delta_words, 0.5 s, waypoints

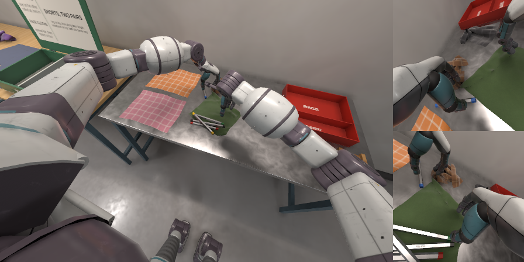R 164 587 517, -7 99 -10, 57 12 81, 60, tips 21 18 153, 30 98 154, 6 99 154. L 81 595 721, -7 100 -5, -91 -9 -40, 60, tips 22 -18 153, 30 -99 155, 6 -98 154. Base. Head 24 57. Camera 671, 0 84 54, 100 0 0

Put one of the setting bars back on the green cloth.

R left 130 up 10 near 38 tipaway 6 cw 17 tipright 4t500500500i500500500m499500500 L left 28 up 5 away 51 tipaway 2 cw 18 tipright 5 open 1t500500500i500499500m500500500 E500500
